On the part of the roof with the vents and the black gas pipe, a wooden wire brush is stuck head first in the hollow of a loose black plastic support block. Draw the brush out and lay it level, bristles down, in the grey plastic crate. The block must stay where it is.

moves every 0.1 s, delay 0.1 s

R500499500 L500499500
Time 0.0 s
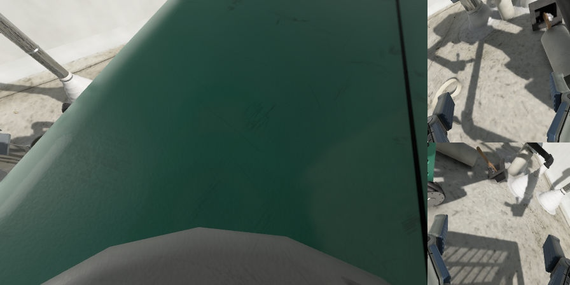C568 R506670361412544481463463585116e592572356 L383665176434555551571525566116e403557123 E432569

E509498
E530494
E562487
E597480
E626473
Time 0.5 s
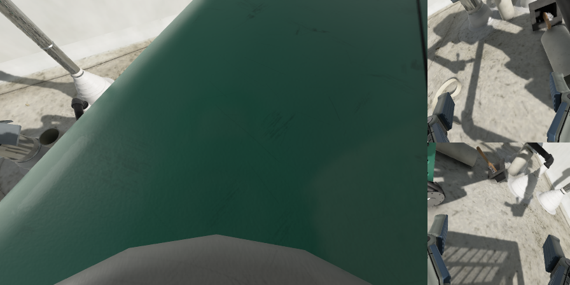C567 R518671359411544489471463588116e602573346 L378666187439555557577525559116e392557132 E437568

E646469
R500498499 E654467
E649469
E632472
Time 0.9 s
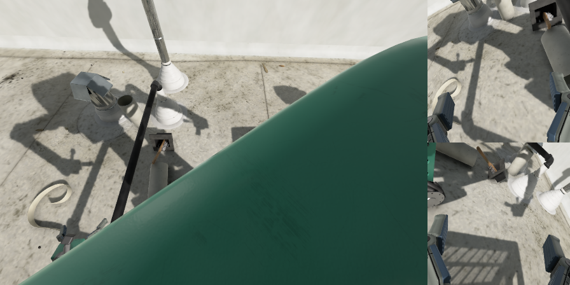C560 R580672329418544538522463590116e645574273 L370667257478555581596525509116e354559203 E469561

E604478
E568486
hold
hold
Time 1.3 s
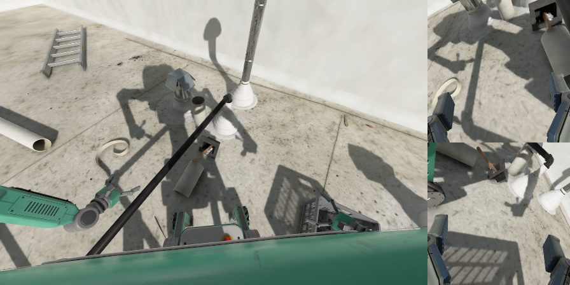C554 R615674279446544572561463570116e647576199 L396669314518555582590525463116e356561273 E497555

hold
hold
hold
hold
L502484500498498502460
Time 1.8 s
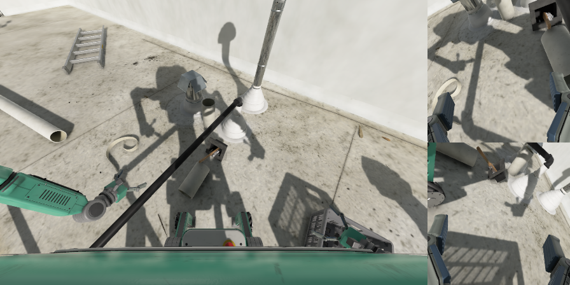C554 R618674273449544574565463566116e645576191 L401669319523555581588525459116e358561280 E500554

L505468500495497504460
L513455501492495506460
L522452501490494507500
L535457501489493507460
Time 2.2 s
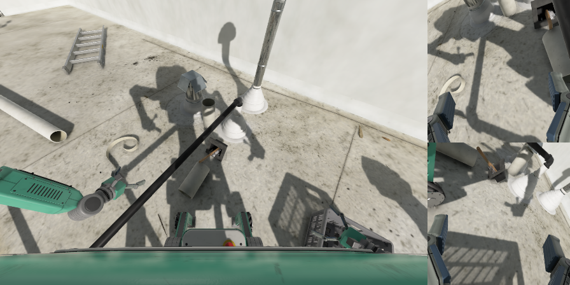C554 R618674273449544574565463566116e645576191 L403659319516561578588527461108e355551280 E500554

L544465500489493508466e529476539
L550475500489494508500e544485549
L552481499490494508500e550493548
L547487498491495507500e547498539
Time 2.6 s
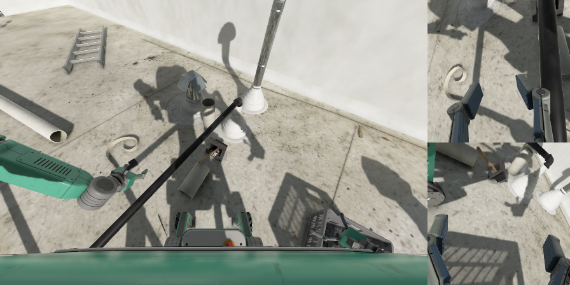C554 R618674273449544574565463566116e645576191 L420644319503573568588530464050e365540293 E500554

L537490498493496505500e540498529
L520494499496497503500
L507497499
hold
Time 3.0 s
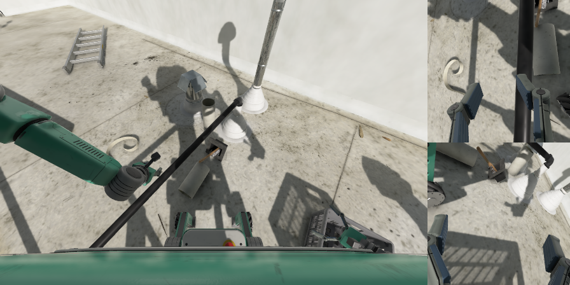C554 R617674273449544574565463566116e645576191 L435640318493580560588534466050e380539305 E500554

hold
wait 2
L499499500
L499498500
L499498500
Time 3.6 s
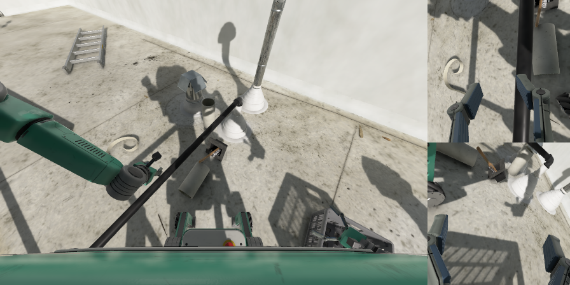C554 R617674273449544574565463566116e645576191 L435640318492580560588534467050e381539305 E500554

hold
hold
B500496497
B501484489
B501467479
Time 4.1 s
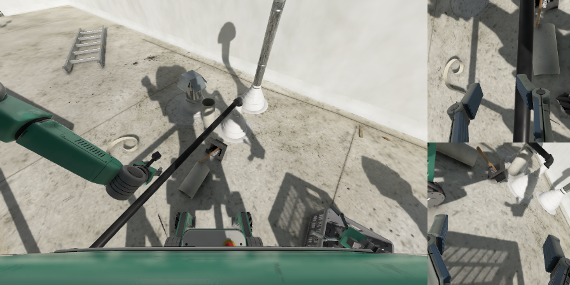C554 R618674273449544574565463566116e645576191 L435640318492580560588534467050e381539305 E500554

B501453471
B501446466
B501449467
B501460473
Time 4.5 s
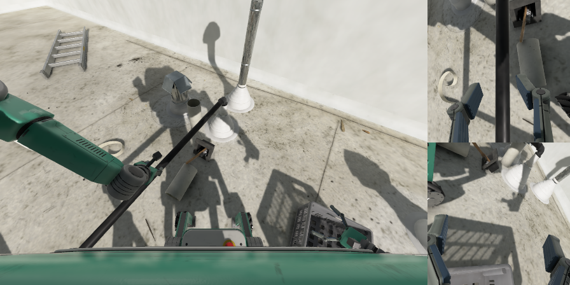C554 R619674272450544574565463566116e646576191 L436640318493580560588533466050e383539306 E500554

B500477484
B502493491
B511501488
B525501477
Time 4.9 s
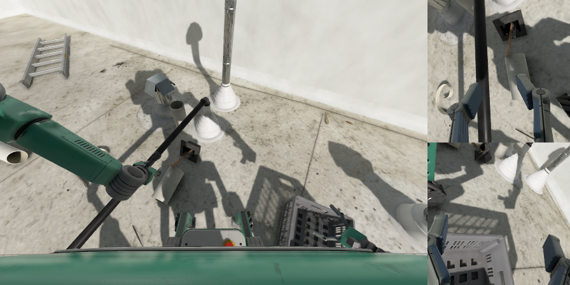C554 R615675273449543574565463566116e642576191 L433639318492579560588534467050e377539305 E500554

B538497464
B550493454
B558491445
B564490439
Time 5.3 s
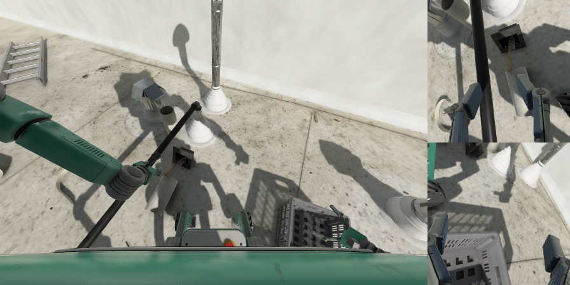C554 R618673273450544574565462566116e646576191 L435640319493579560588533467050e381539306 E500554

B566491437
B565493439
B559494443
B551495450
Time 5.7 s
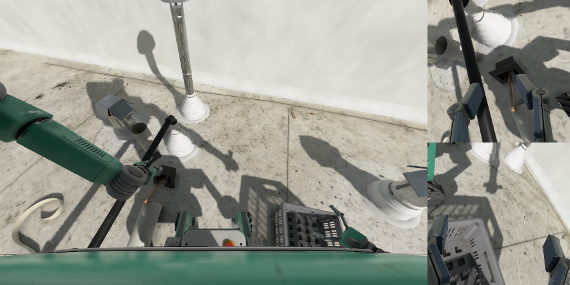C554 R618674272449544574565463566116e645576191 L435640318492580560588534467050e381539305 E500554

B541496460
B529498472
B514499486
hold
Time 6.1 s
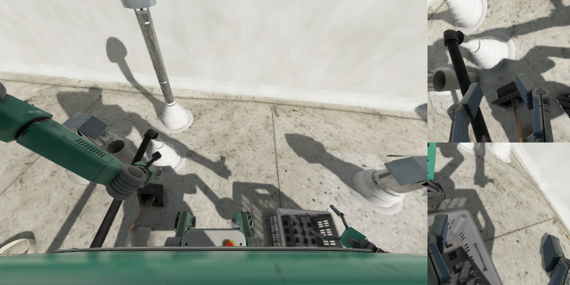C554 R617674272449544574565463566116e645576191 L435640318492580560588534467050e380539305 E500554

hold
hold
hold
hold
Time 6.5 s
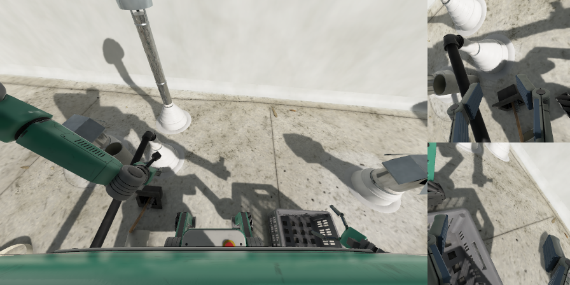C554 R617674272449544574565463566116e645576191 L435640318492580560588534467050e380539305 E500554

R502491507500497497460 L494512492497498502500
R505482515501494493460 L488526485493496505500
R508474523501491489460 L483538478490494507500
R509472526501489488500 L480543475488493508500
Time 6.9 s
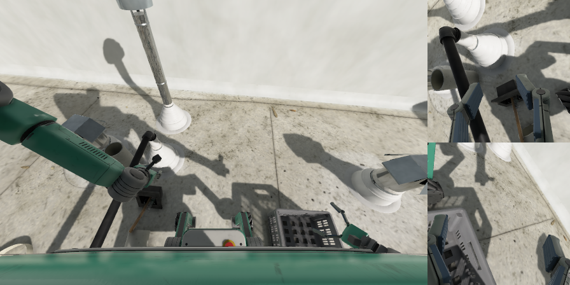C554 R618671276448546572561460569116e648573193 L433645316488582556588535467050e382542306 E500554

R509469529501488487463 L479547472487492509500
R508469529501488487500 L479547472488492509500
R505469528502488487500 L479546472488492509500
R502470529503488487500 L479546472487492509500
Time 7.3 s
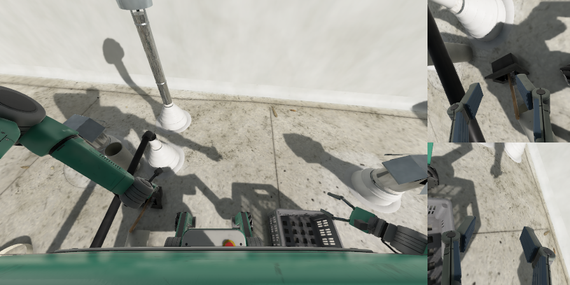C554 R622659287446555564540450576065e657560204 L424664305472588540586541470050e386555306 E500554

R498471528504488487500 L480546473487493509500
R496471528504488487500 L480546472487493509500
R495471527504488488500 L480546472488492508500
R494472528504488488500 L479546473488492508500
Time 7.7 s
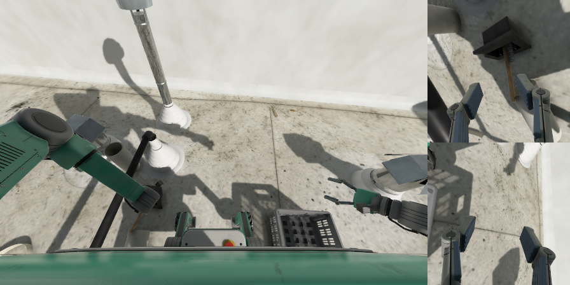C554 R622648299447562558517441579064e662547217 L416684294457588520584547471050e392569304 E500554

R493472528504488488500 L479545473487492509500
R494471528504488488500 L481544473487493509500
R496475524503490490500 L484538477490494507500
R497480518503493492500 L487530482492495505500
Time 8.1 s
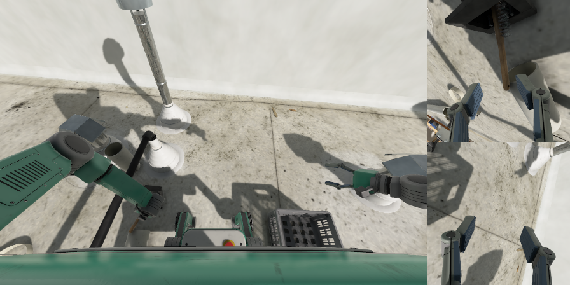C554 R620638310448568552492436577064e663540224 L407703282445583498580552472050e399584298 E500554

R498488510502496495500 L492516490
hold
R500497500 L499499500500500500500
hold
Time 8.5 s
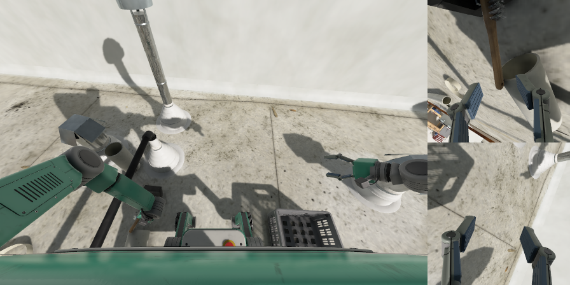C554 R619633315450571550482435574064e663539226 L404712277441580490579554471050e402591294 E500554

L500499500
hold
hold
R498497499
R498496498
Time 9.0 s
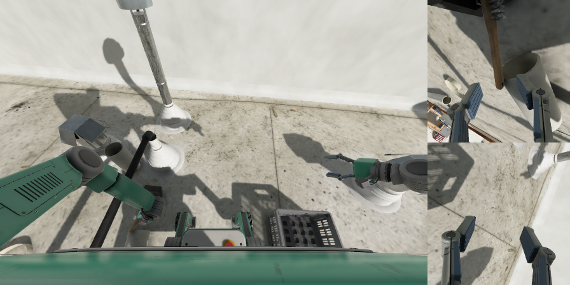C554 R619633315450571550482435574065e663539226 L404712277441580490579554471050e402591294 E500554

hold
hold
hold
L492510502500502500500
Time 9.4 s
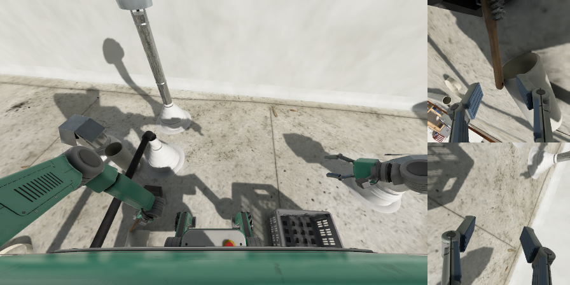C554 R619632315450571550482435574064e663539225 L404712278441580490579554471050e402591294 E500554

L484522503500503500500
L478530503500504500500
L478532503500504500500
L479530501
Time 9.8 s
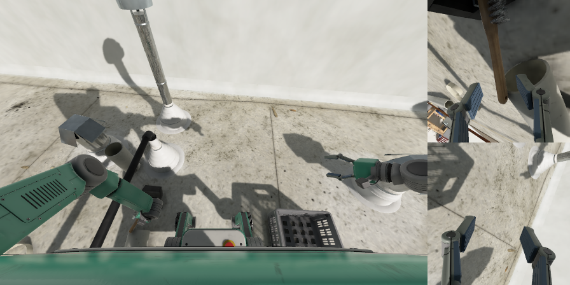C554 R619632315450571550482435574064e663539225 L397721279440580492577555468050e403596290 E500554

L482525499
L485519498
L489515498
L494508499
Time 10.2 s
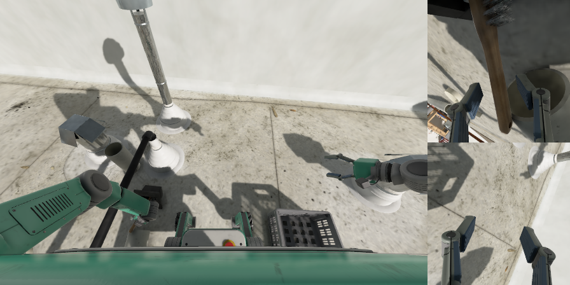C554 R619632315450571550482435574064e663539225 L390731279440580492577555467050e406605281 E500554

hold
L500499500
hold
hold
L502497500
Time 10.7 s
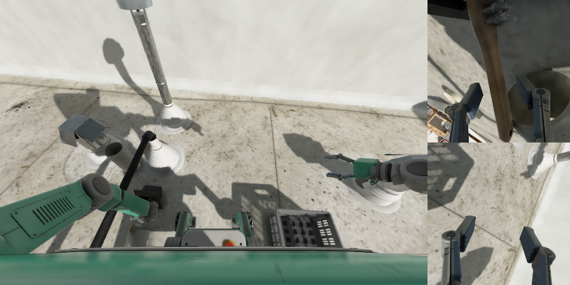C554 R619632315450571550482435574064e663539225 L389733279440580493577555467050e406606279 E500554

L503495500
hold
hold
L500499500
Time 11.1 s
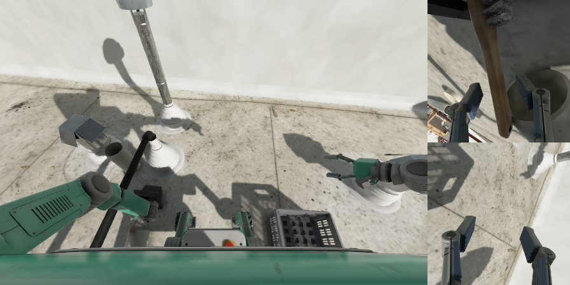C554 R619632315450571550482435574064e663539225 L390732279440580493577554467050e406605280 E500554

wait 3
L500499500500500500460
L500499500500500500460
L500499500500500500460
hold
L500499500500500499460
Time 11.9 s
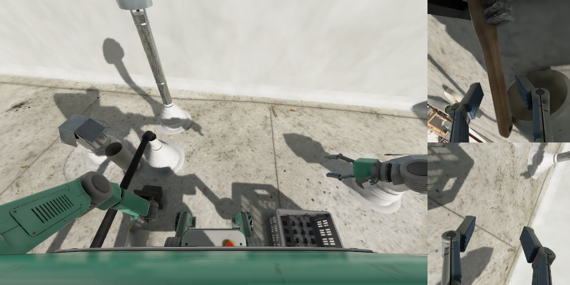C554 R619632315450571550482435574064e663539225 L390732279440580493577555467041e406605280 E500554

hold
hold
hold
R497496501501499499500 L499494498499500501500
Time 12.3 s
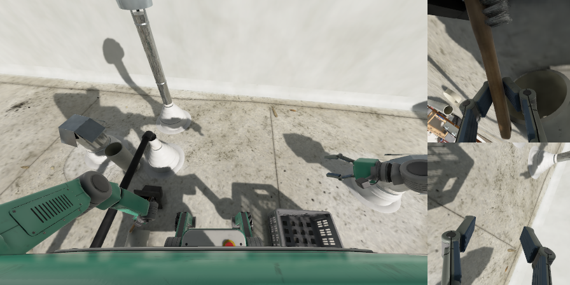C554 R619632315450571550482435574064e663539225 L390732279441580493577554467010e406605280 E500554

R494494504501497498500 L499485495497500501500
R491491507502495497500 L498478490495500501500
R488489509503494496500 L498475483495500500500
R485487510504493495500 L497475475496500500500
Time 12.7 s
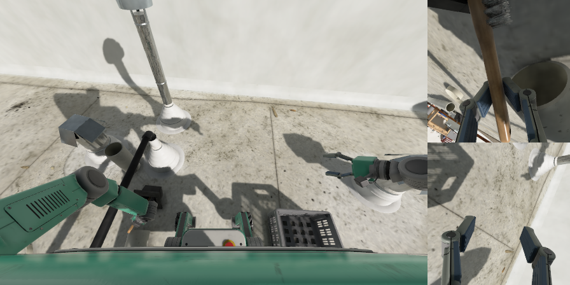C554 R617631316450571549478435572065e663539226 L389727277440579490577553465010e403601284 E500554

R483486511504492494500 L495476467
R483486512505492494500 L494476461498500501500
R483485512505492494500 L495476459
R483486512504492495500 L501473465498497500500
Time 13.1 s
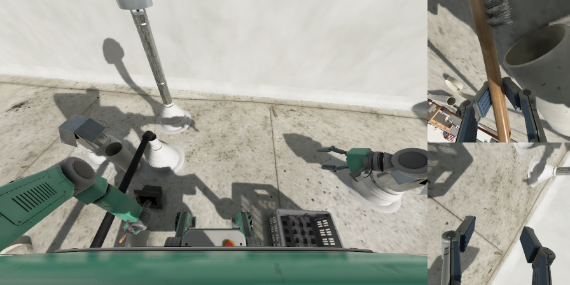C554 R611626321450572548465433565064e663539230 L388717264440579487577552462010e395595287 E500554

R483486511504492495500 L512470477498492499500
R482487510505492495500 L523467494498486499500
R480487508505491495500 L532469508498482499500
R479488507505491495500 L537470519498481498500
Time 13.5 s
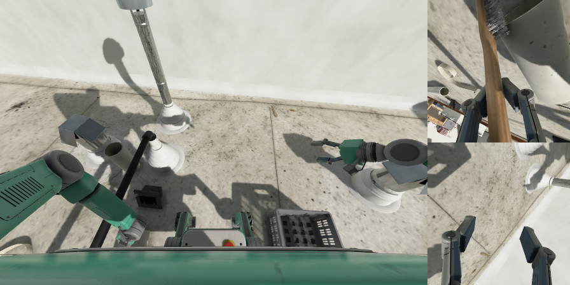C554 R604621326450573547453432556064e663539235 L392705254442579479581550469002e390589290 E500554

R478489506505491496500 L539472522498481498500
R484492503503494497500 L526481515499487498500
L511492506
L501499500500499500500
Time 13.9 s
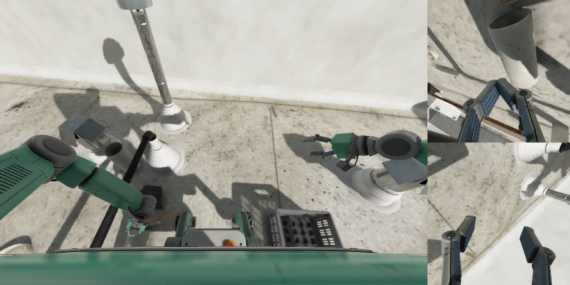C554 R596618329449573545443432546064e662538240 L406694261451580464587548488000e388580295 E500554

L500500500
hold
L500499500
hold
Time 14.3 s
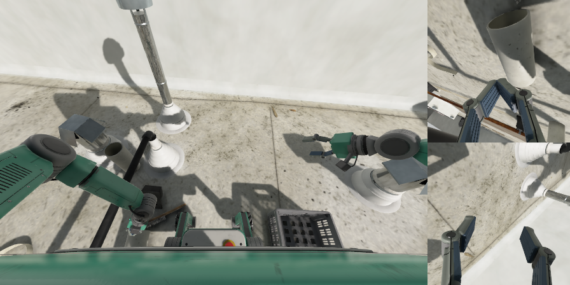C554 R596617329449574545443432546065e662538240 L407694261452580464587548489000e388580295 E500554

hold
B496499496
B485498484
B471496469
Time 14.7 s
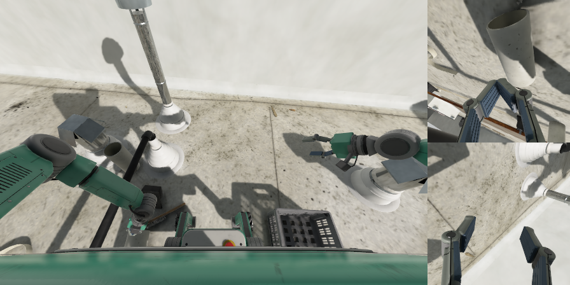C554 R596618328450574545443432546064e662538241 L407694261452580464587548489000e388580295 E500554

B463495461
B467495466
B482497480
hold
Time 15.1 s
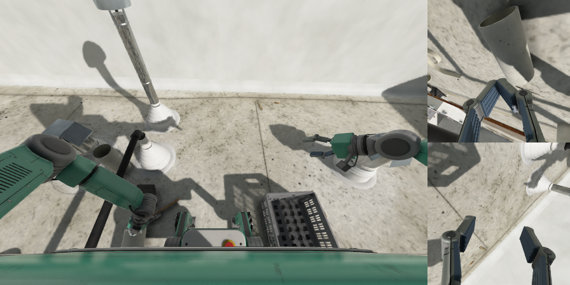C554 R596617329449573545443432546065e661538242 L406694262452580464587548489000e387580296 E500554

hold
hold
hold
hold
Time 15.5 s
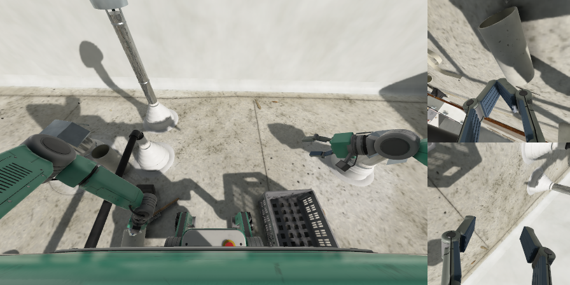C554 R596617329449574545443432546065e662538240 L407694262452580464587548489000e388580295 E500554

R497500507496502500500 L502500505501504497540
R493501516492504500500 L504501512502508494540
R489503525488506500500 L506502517503512491540
R488504528485508500500 L507502520503513490540
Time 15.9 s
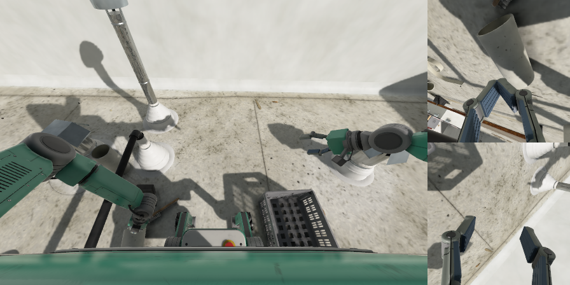C554 R594618333451577541445436553064e661538245 L408695265454583469589543483000e388579296 E500554

R487504529484508501500 L508503520503514489540
R485504527484508501500 L508503521504515489537
R481504526484508501500 L508502521504515488500
R477505524485509500500 L508502521504515488500
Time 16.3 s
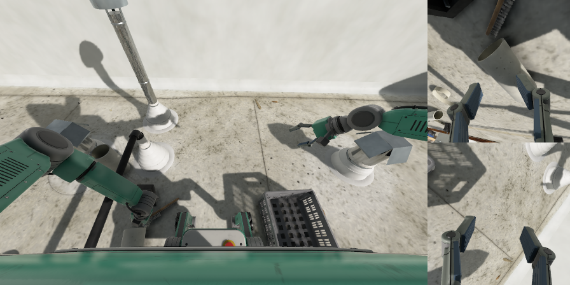C554 R589621345453584528453450573064e655536263 L411696273462591482589531466050e388576298 E500554

R473506522485509500500e474503542 L508503521504514489500
R471507520485509501500 L508503520504514489500
R469507519485509501500 L507502521503514489500
R467507518485509501500 L507502521503515489500
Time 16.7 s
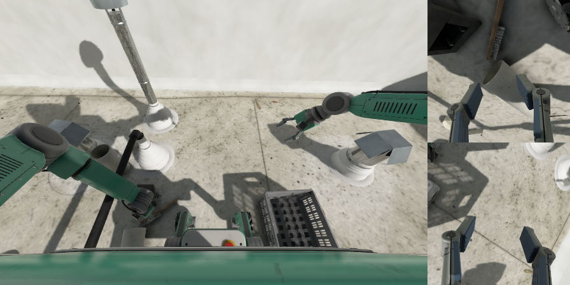C554 R576625355455588513465470589065e642537285 L415698283476597494583517448050e386572298 E500554

R465508514485509501500 L508502521504515489500
R463509510485509502500 L508502520504514488500
R459509506485509502500e465514528 L508502521504514488500
R456510503485509502500e465516524 L508502521504515489500
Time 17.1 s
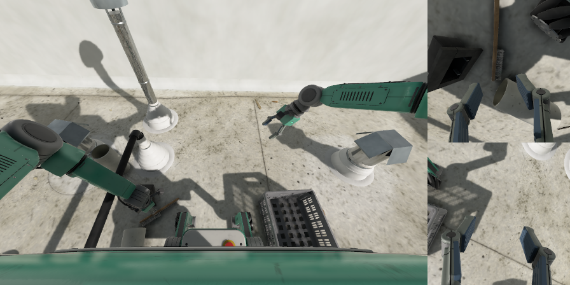C554 R563628360454589500476487596064e631539295 L418699290490599501574508434050e385571298 E500554

R455511500485508502500e463516523 L508502520504515489500
R457509500486508502500e462516522 L508502520503514489500
R463508499488507501500e467514516 L506502517503512490500
R471506499490506501500e473512511 L505500514503509493500
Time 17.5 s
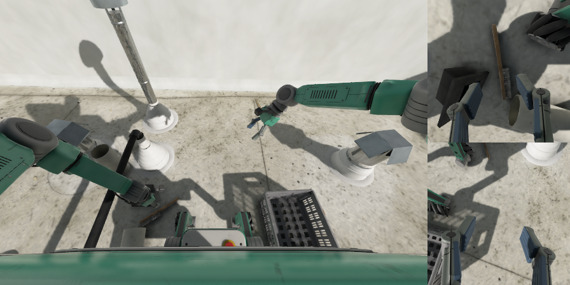C554 R545633360451586487487508599065e617545305 L422700299506600506560501420050e383569298 E500554

R484502500e484509506 L503499506501505496500
R494501499
hold
hold
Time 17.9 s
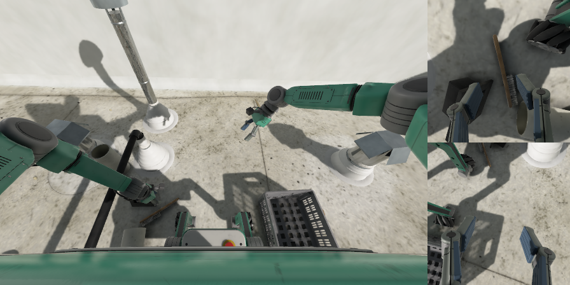C554 R539635360450585483491515599064e610549308 L423701301512599507554500416050e383569298 E500554

R501498500500500500500 L500499500
hold
R500500500e498504501 L500501500e499504499
R500507499e498510501 L500507499e499510499
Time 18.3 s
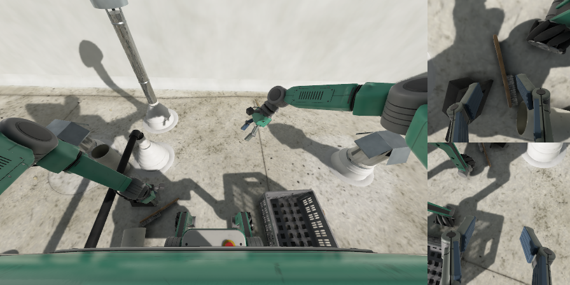C554 R540635360450585483491515599064e610549308 L423701301512599507554500416050e383569298 E500554

R500514499e498517501 L500514499e500516500
R500517499e498520500 L501516500e501518501
R500512500e499516500 L500512500e501514501
Le501506501
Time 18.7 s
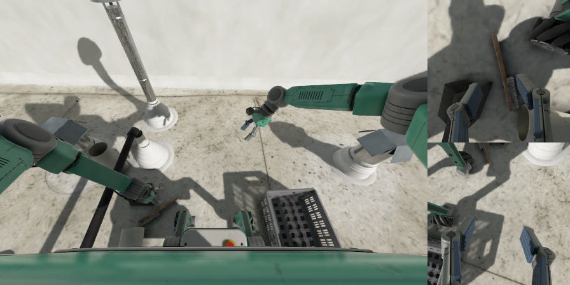C554 R540635360450585483491515599065e610548308 L423701301511599507554500416050e383568298 E500554

hold
hold
hold
hold
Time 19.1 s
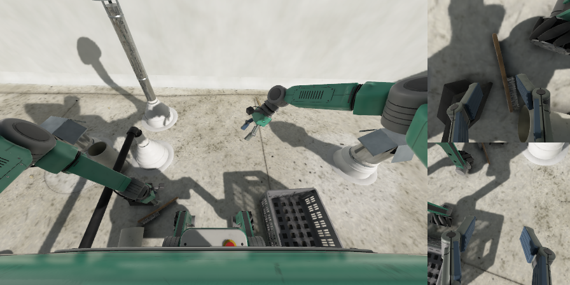C554 R540634360450585483491515599064e610548308 L423700301511599507554500416050e382569298 E500554

L501512500
L502526501
L503538501501499500500
L503541502
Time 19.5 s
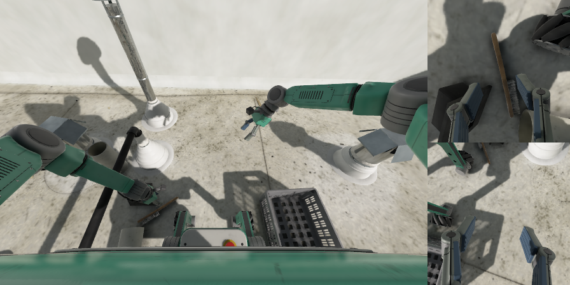C554 R540635360450585483491515599064e610548308 L423708302512599507554500416050e385573297 E500554

L503545501
L503545502
L502544501
L502541501501499500500
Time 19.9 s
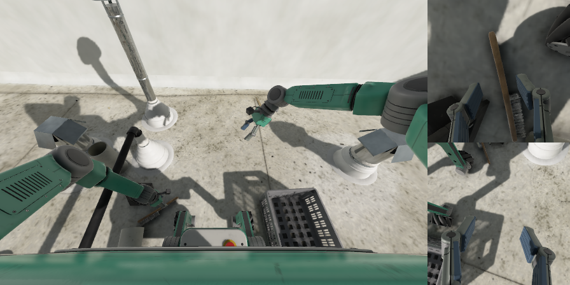C554 R539635360450585483491515599064e610548308 L424727302512599507555500417050e396589292 E500554

L503535501
L502529502
L502522503
L503517503
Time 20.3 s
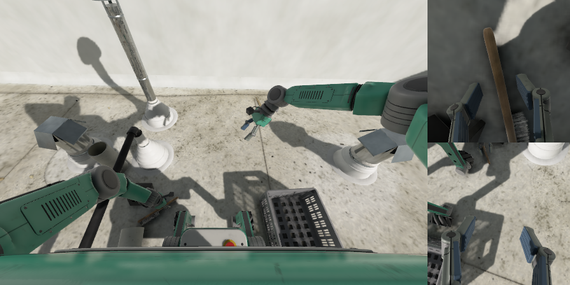C554 R539635360450585483491515599065e610548308 L425742303512599508556500417050e412603284 E500554

L503508502
R500498499
L499498501
hold
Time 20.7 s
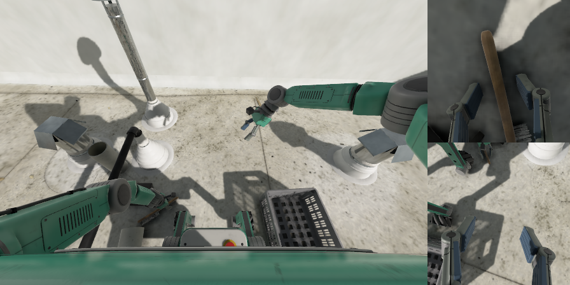C554 R539635360450585483491515599065e610548308 L426745304512599508556500417050e421609278 E500554

hold
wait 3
L500497499
hold
hold
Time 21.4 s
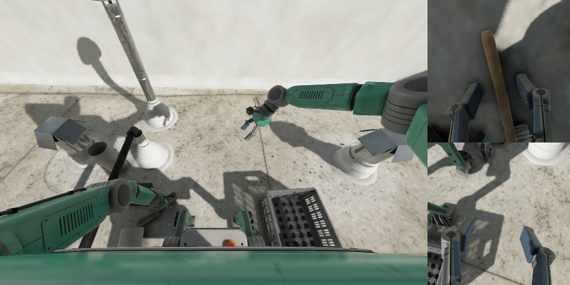C554 R539635360450585483491515599065e610548308 L426745304512599508556500417050e421609278 E500554

hold
L500498499500500500460
L500498499500500500460
L500498499500500500460
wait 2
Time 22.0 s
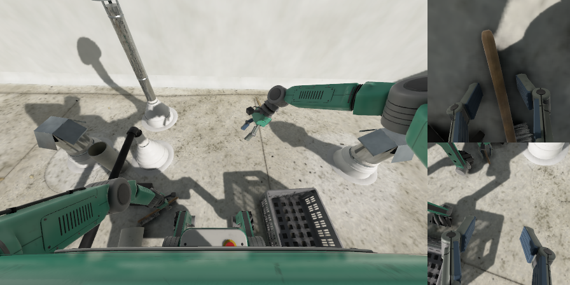C554 R539635360450585483491515599065e610548308 L426745304511599508556500417049e421609278 E500554

L500498499500500500460
hold
hold
hold
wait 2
